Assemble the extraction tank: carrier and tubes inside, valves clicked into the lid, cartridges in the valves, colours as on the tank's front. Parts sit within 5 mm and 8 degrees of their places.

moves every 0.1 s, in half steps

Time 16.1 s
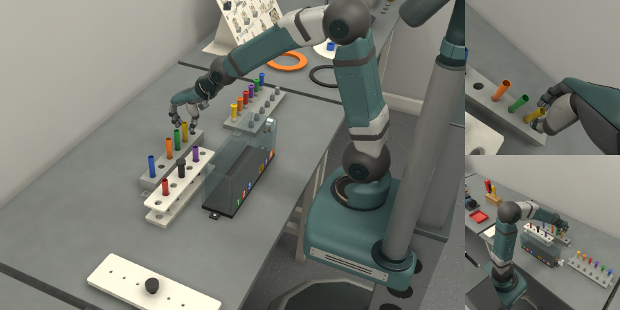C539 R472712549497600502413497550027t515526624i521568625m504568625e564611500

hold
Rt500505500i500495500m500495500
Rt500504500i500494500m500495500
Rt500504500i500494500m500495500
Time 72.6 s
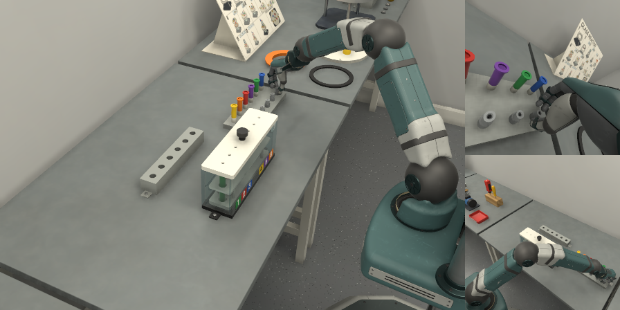C539 R545726627497600506458493591025t515527625i524567625m507567626e594634528

R500498497t500506500i500495500m500494500
R501498496t500506500
Rt500506500i500495500m500494500
Rt500506500i500495500m500494500
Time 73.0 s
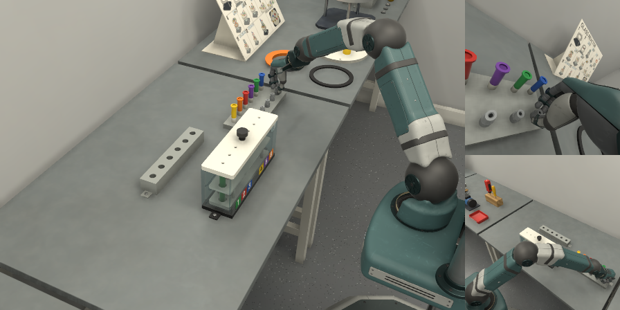C539 R545726626497600506458493591013t515533625i524562625m507561626e594634527

Rt500506500i500495500m500494500
Rt500501500i500495500
Ri500494500m500499499
Ri500496500
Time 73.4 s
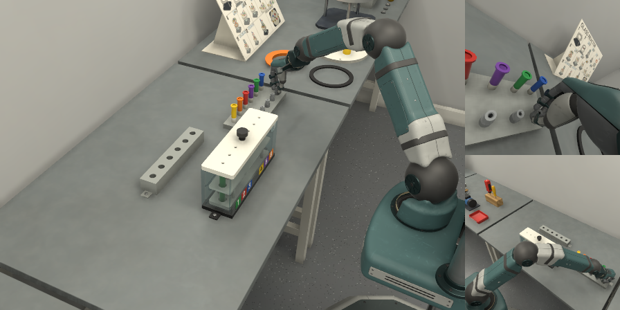C539 R545726626497600506458493591008t515534625i524556626m507558626e594634527

Rt500511497i499498499m500495498
R500496500t501517495i499497498m499492497
R499478499
R498454493t501513496i499495498m499491496
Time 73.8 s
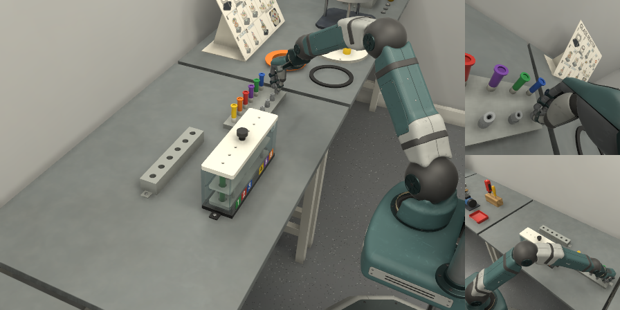C539 R545723626497600506458493591004t516538625i524557626m506557626e595633527

R492428476500498500500
R486416458500494500500
R479418436500492500500
R474430421499490499500t499513495i498493497
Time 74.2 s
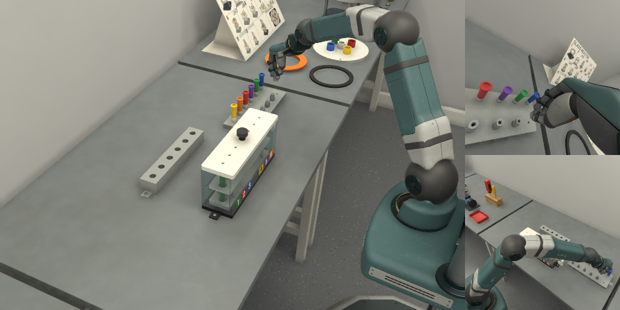C539 R541706616497600507454492589004t517538625i524557626m506557626e597625517

R469444408499488499500t499515495m500491496
R466454403500486500500t499516494i498492497
R466462397500486500500
R464468396499484499500
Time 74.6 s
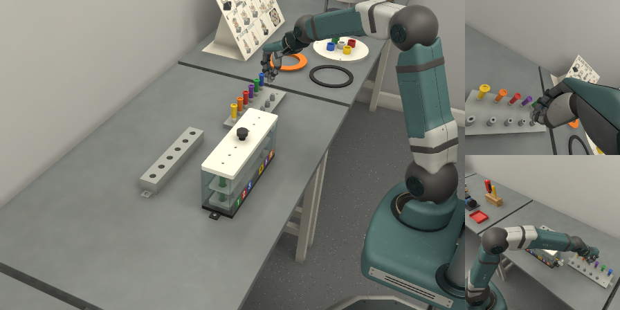C539 R535697595496600507445492583004t516538625i524556625m507557626e601616502

R464474396499484499500
R463476394499482499500
R462476393499482499500
R460478392497480500500
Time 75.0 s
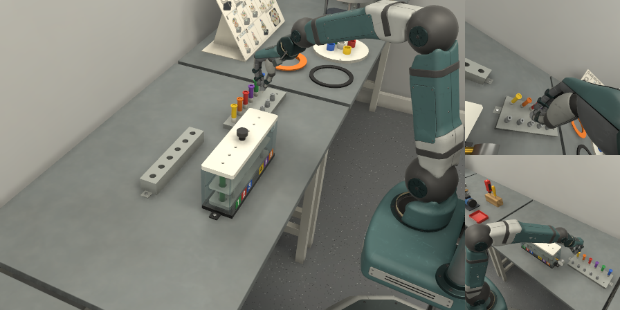C539 R528691573496600506435493575004t516538625i524556625m507557626e605611490

R462478393499480501500
R462478393500478500500
R463476392499478499500
R461476390497478500500
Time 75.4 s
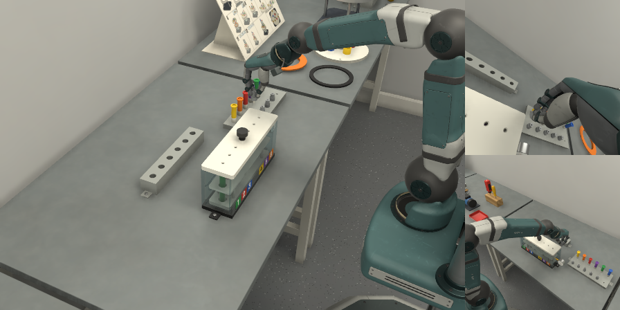C539 R521687552495600505424493564004t516538625i524556625m507557626e611608480

R460476389499476501500
R460478389500476500500
R460478392499476499500
R461476390499474499500
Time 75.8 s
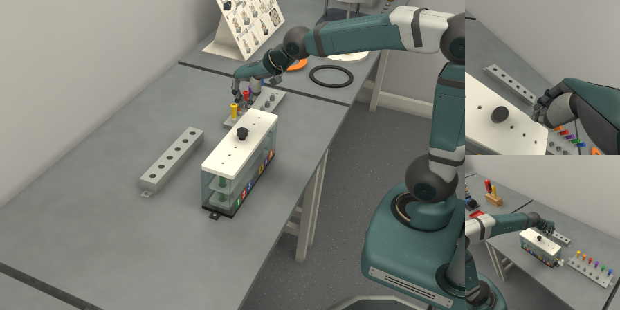C539 R513682530494600504414493550004t516538625i524556625m507557626e616608474

R460478389499474501500
R461482387499474501500
R461490387497474500500
R461500387499474499500
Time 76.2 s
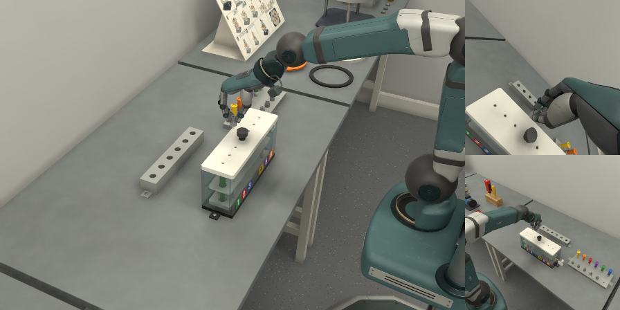C539 R506679508493600503406493532004t516538625i524556625m507557626e619608472

R465524399500476500500
R470544411499480501500
R480552442499486501500t498516494
R490548469
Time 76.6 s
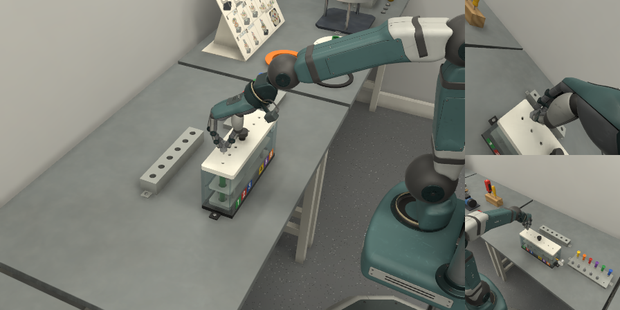C539 R501687493493600502402493520004t516538625i524556625m507557626e616608472

R496530486
hold
hold
R499500499
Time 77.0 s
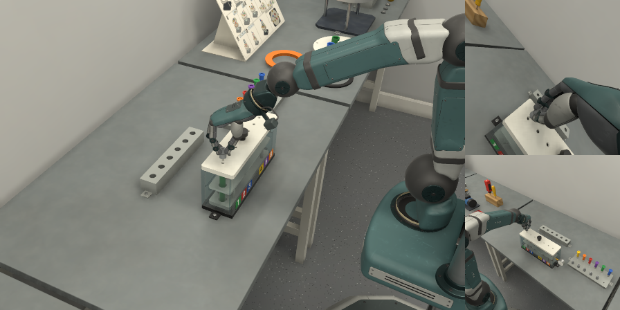C539 R501690492493600502402492520004t516538625i524556625m507557626e615608472

hold
hold
R503504497507494504500
R505510497512488508500
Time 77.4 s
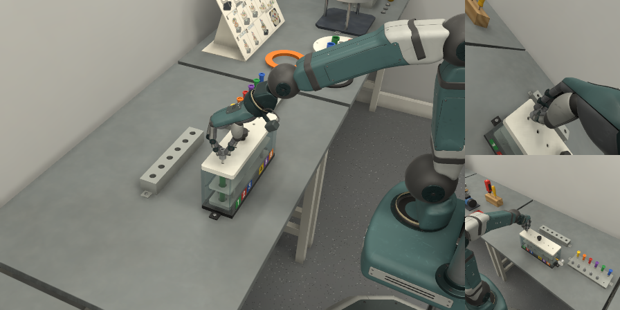C539 R501690492491599504402490517004t516538625i524556625m507557626e615608472

R504512498509490505500
R501514499
R499520499
R500526500500500500500
